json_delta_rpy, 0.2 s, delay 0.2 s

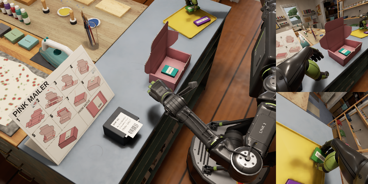R 441 -565 905, -11 -11 -99, 74 -67 -1, 45, tips 16 16 124, 21 76 125, 4 76 125, -13 72 122, -28 71 109. L 448 198 994, -3 -49 -87, -83 50 -26, 52, tips 15 -14 124, 21 -80 126, 4 -81 126, -12 -81 122, -28 -83 109. Base. Camera 341 941 1955, 18 -59 -79, -96 -28 -1

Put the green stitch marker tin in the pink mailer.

{"right": {"position": {"x": -3.3, "y": 29.5, "z": 6.6}, "rotation": {"roll": 0.2, "pitch": 0.1, "yaw": 8.3}, "grip": 0.31}}
